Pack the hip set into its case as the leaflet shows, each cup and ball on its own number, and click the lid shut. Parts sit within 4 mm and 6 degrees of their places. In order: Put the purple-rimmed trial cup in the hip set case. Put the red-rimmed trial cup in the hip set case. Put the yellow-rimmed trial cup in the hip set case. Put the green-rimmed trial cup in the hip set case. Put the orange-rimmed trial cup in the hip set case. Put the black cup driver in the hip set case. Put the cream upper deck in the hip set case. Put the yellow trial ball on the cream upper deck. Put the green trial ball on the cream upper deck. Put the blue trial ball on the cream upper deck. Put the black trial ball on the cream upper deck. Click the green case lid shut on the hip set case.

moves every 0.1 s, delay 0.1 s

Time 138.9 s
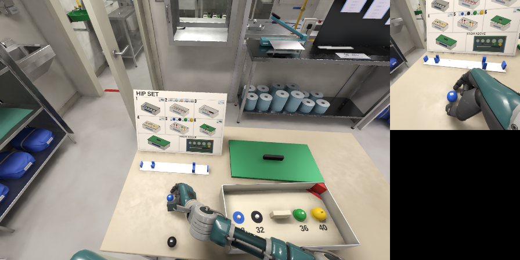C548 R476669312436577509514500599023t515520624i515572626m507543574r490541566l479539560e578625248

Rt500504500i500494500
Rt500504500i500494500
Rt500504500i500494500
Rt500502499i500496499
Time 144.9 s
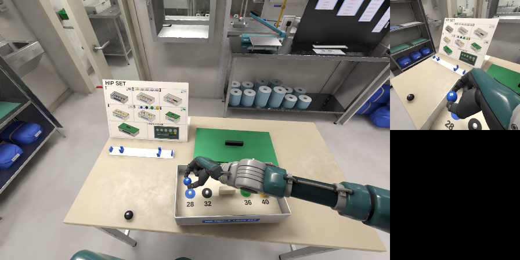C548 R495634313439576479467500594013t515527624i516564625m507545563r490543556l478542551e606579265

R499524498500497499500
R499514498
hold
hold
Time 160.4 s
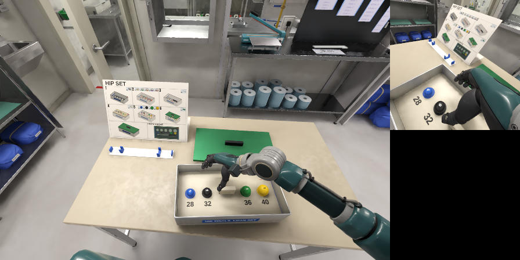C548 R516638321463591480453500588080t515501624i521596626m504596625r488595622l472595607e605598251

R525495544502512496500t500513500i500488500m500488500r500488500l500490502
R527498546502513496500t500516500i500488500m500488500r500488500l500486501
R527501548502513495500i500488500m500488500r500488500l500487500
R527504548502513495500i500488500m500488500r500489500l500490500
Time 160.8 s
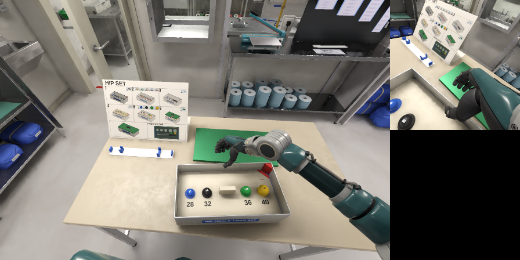C548 R528637340466593488469500595049t515518624i521581625m504582625r488580622l473581609e604595257

R526507547501513495500t500501500i500495500m500495500r500495500l500495500
R526509546501513495500t500501500i500495500m500495500r500497500l500497500
R525512545501513495500t500502500m500499500e484497522
R524517543501513495500t500501500m500498500l500499500e482498522
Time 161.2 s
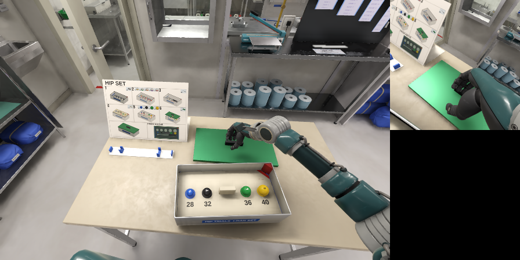C548 R540640361470595495487501599036t515522624i521572626m504573625r488572622l472574609e598594265

R520520537501511496500t500503500i500498500
R515523529501508496500t501500500i500500499m500499500
R510523518501505497500t500499500i500501500
R505522509501503498500t500499500i500501500
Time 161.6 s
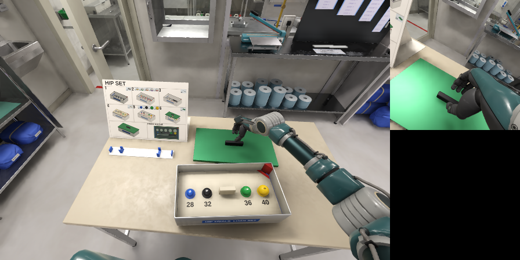C548 R548649376475597500501501600032t515524624i521570625m504571625r488572622l472573609e590594273

R501514503
hold
hold
hold
R499500499
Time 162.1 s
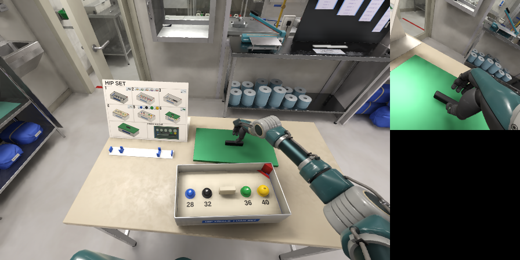C548 R549654378476597501503500600034t515523624i521571625m504571625r488572622l472573609e587596275

R499502499
R499511499
R499521499
R499524499500500501500
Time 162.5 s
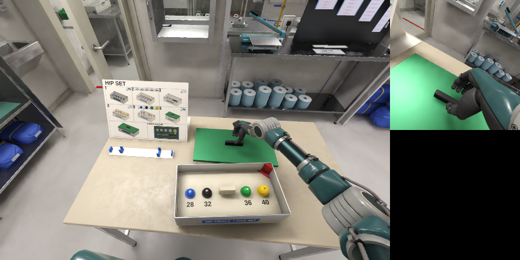C548 R549657378476597501503500600034t515523624i521571625m504571625r488572622l472573609e587597275

R499519499
R499510499500500500500
hold
hold
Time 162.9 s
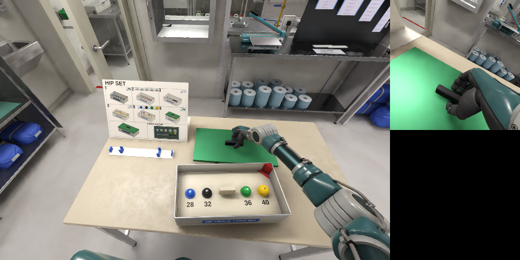C548 R549664377475597500503500600034t515523624i521571625m504571625r488572622l472573609e584600274

hold
hold
hold
R499498500
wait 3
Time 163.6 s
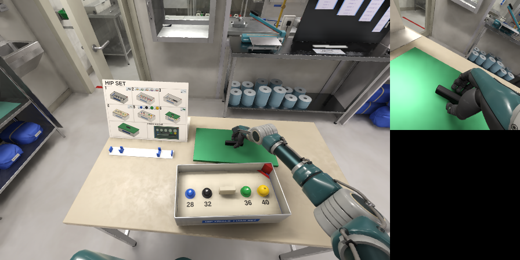C548 R550663378475597500503500600034t515523624i521571625m504571625r488572622l472573609e584600275

Rt500505500i500495500m500495500r500495500l500495500
hold
Rt500505500i500495500m500495500r500495500l500495500
Rt500505500i500495500m500495500r500495500l500495500
Rt500504500i500495500m500495500r500495500l500495500
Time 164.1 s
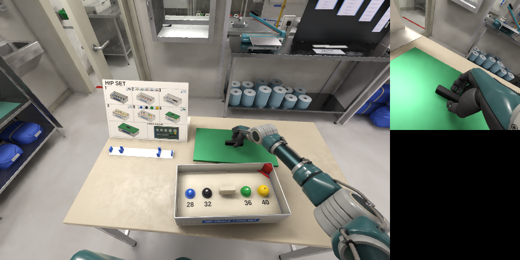C548 R550663378475597500503500600023t515528624i521566625m504566625r488566622l472568609e584600275

Rt500504500i500495500m500495500r500495500l500495500
Rt500504500i500495500m500495500r500495500l500495500
Rt500504500i500495500m500495500r500495500l500495500
Rt499500500i500499500m500495500r500495500l500495500
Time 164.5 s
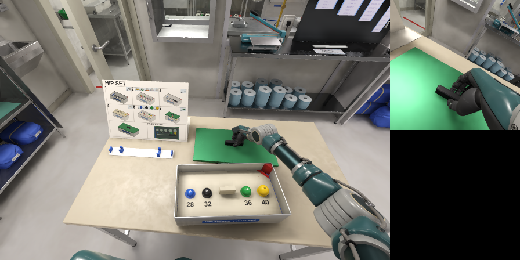C548 R550663378475597500503500600014t515532625i521561626m504560626r488560622l472562609e584600275

Rt500507498i500496499m500498499r500495500l500496500
Rt502520493i499490496m500496497r500497499
Rt504532486i499484493m500493495r500495498
Rt504533485i499483493m500492496r501494498
R499497499t504533485i499482493m500491496r501494498l501498499
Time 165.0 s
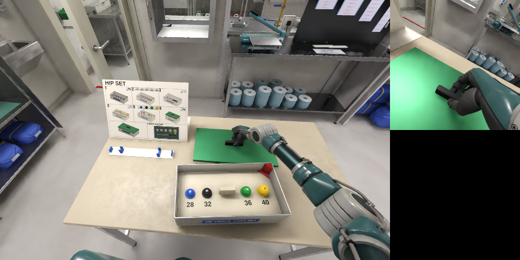C548 R549663378475597500502500600011t515534624i521559625m504559625r487558622l472557609e584600275

R499490499
R499480499m501491496
R498466500l500499500e511486502
R499454500e513481503
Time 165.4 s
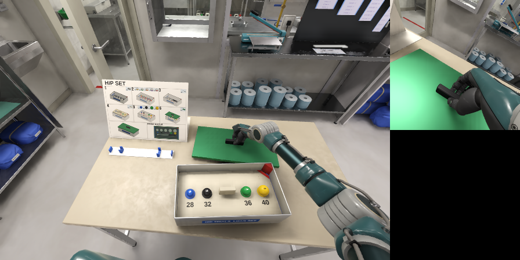C548 R549659377475597500503500600010t517534624i521560626m504558625r488556622l473556608e585599274

R498447497t501531485i499480491e514480501
R497446491500499500500e516481498
R493453480e519484492
R489463467500498500500e522490484
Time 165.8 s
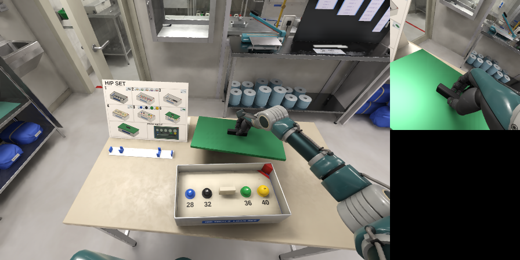C548 R549638375475597501502500600010t517535624i520561626m504558625r488556622l472555609e592591273

R486473456500497500500e523495478
R484480450499497500500e522498475
R484485449499497500500e519499474
R483490449500497500500t500530486i500479491e517500474
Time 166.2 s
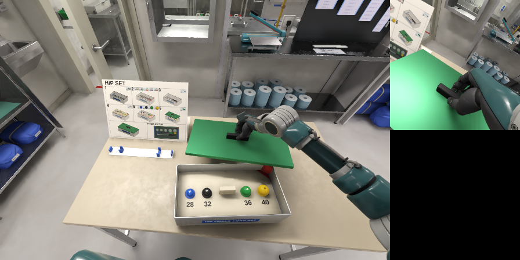C548 R543628356476597500499500600010t517535624i520561626m504558625r488555622l472555609e601588265

R483494448500497501500e516501473
R483496447499497501500e514501474
R484498448499497500500e512502474
R484502450499497500500e510503475
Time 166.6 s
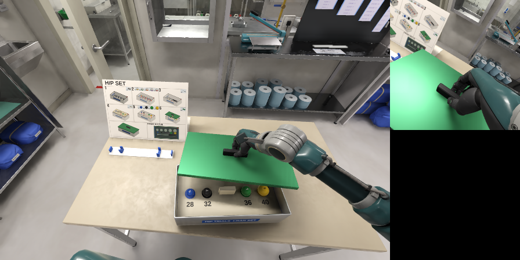C548 R537626335475597499495500600010t517535624i520561626m504558625r488555622l472555609e608589253

R485506454t499530486e508504477
R487509460500498500500e506505478
R490512470e503506482
R493516482e501506487
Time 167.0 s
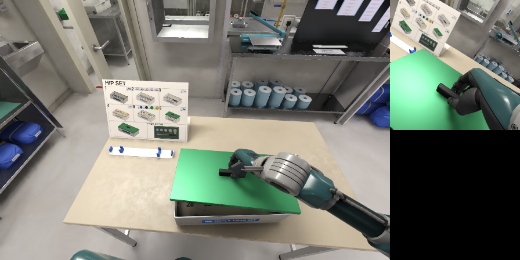C548 R532629317475597499492499600010t517535624i520561626m504558625r488555622l472555609e612591244

R496514491
R498507496499499500500
R498500499
Rt498530486
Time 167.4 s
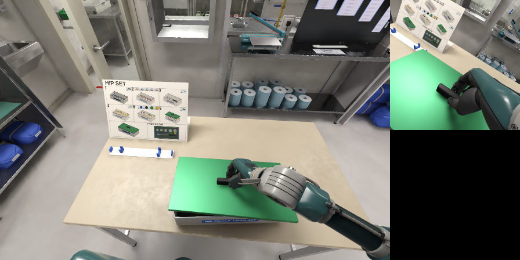C548 R531634313475597498491500600010t517535624i520561626m504558625r488556622l472555609e612593240

hold
hold
R499499501500497500500
R498499502500494500500
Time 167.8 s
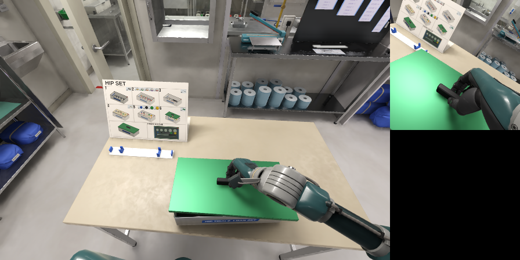C548 R531634313475597497491500600010t516535624i520560626m504558625r488556622l472555609e612593240

R498499503501493500500
R498499502501494500500
R499499501
R499498500500499500500
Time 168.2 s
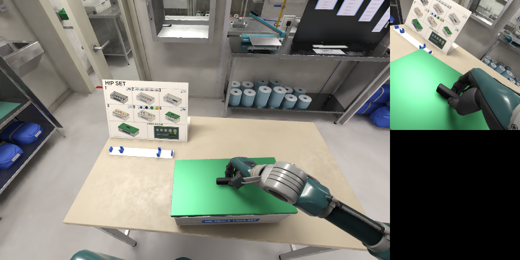C548 R530635314476597496482500598010t516535624i520560626m504559625r488556622l472555609e612592241

hold
hold
R497500499502500499500
R495501498503500499500t497530486
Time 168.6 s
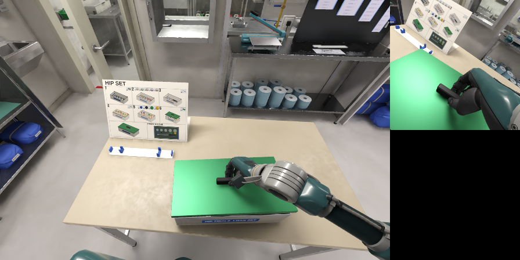C548 R530635315476597496481499598010t516535624i520560626m504559625r488556622l472555609e612592241

R495503499501500499500
R497503500499500498500
R498503501
R499503500499500499500
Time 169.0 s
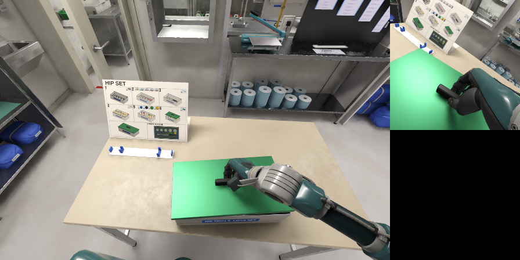C548 R529637315478597497481499598010t515535624i520560625m504559625r488557622l472556609e611594241

R499502498
R500501497
R502499497
R503499497501500500500
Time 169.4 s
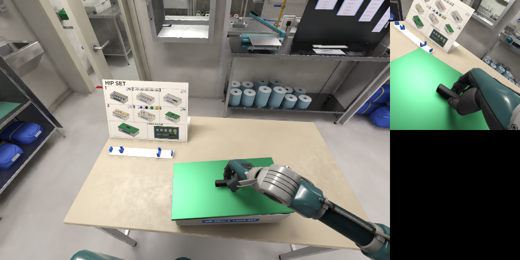C548 R530638314478597496481500598010t515535624i520560626m504559625r488557622l472556609e611594241

R501500497502500500500
R499501497503499500500
R499501498504499500500
R499501499504500500500
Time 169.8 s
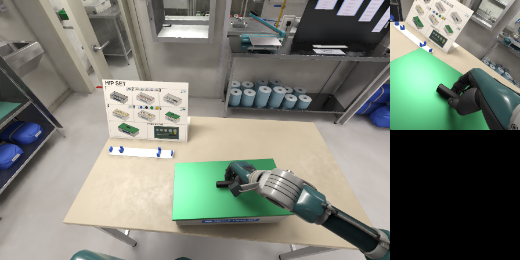C548 R530639313477597499481496598010t515535624i520560626m504559625r488556622l472556609e612594239

R499502499502500501500
R499502500501500502500
R499503501500500502500
R498503500500500502500
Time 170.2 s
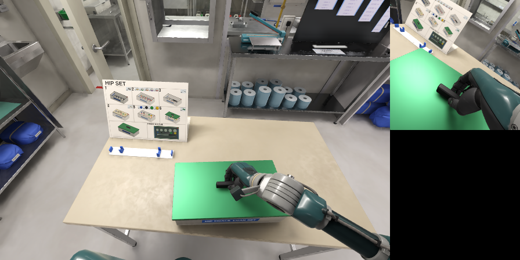C548 R530640314475597502481493598010t515534624i519560625m504558625r488556622l472556609e612595237

R498504500m500492497r500495498l501499500
R498505500
hold
hold
R498509500
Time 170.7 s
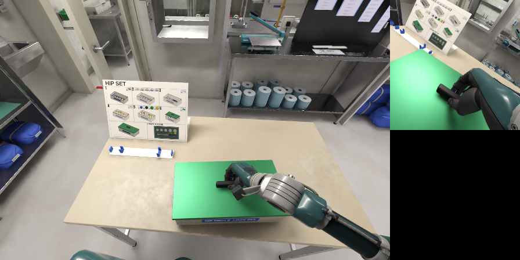C548 R530640314474597502482493598010t515534624i519560625m503558625r487555621l473555609e612595237

R498513500
R498516499t504533485i500482493m501492496
R498519499
R498521499
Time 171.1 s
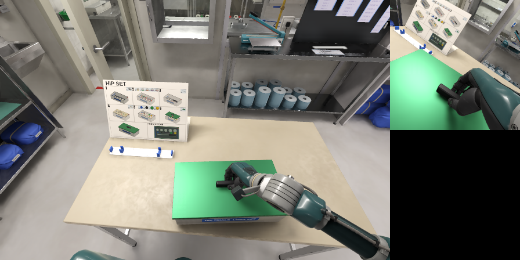C548 R530641315474596504481491598010t516534624i519559625m504557624r487555621l473555609e612596237

R498521499
hold
hold
R498511500
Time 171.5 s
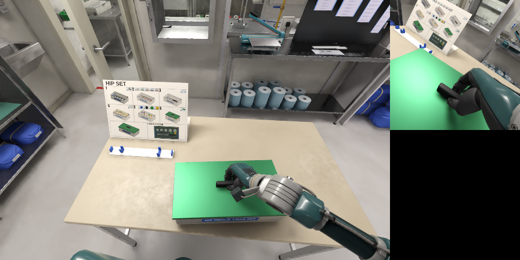C548 R530642315474596504481491598009t517534624i518559625m504557624r487554621l473555609e611596237

R498504499
R498500500
R498497500
R498496499
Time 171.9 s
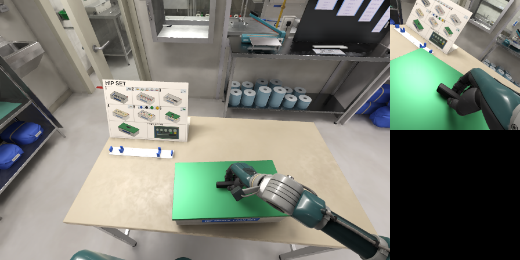C548 R530642314474597502481493598010t517533624i518559625m504557624r487555621l473555609e611596236

R498496499
hold
R498496500
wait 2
R499498499
hold
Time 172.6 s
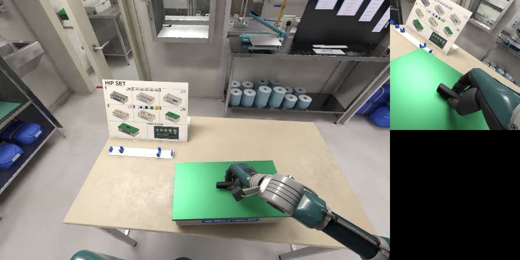C548 R530641313474597502481493598010t516534624i518559625m504557625r487555621l473555609e611596235

hold
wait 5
R499500499t502523491i501487495m500494497r501497499
Rt500507498i501496499m500498499r500499500
Rt500499500i500501500m500501500r500501500l500501500
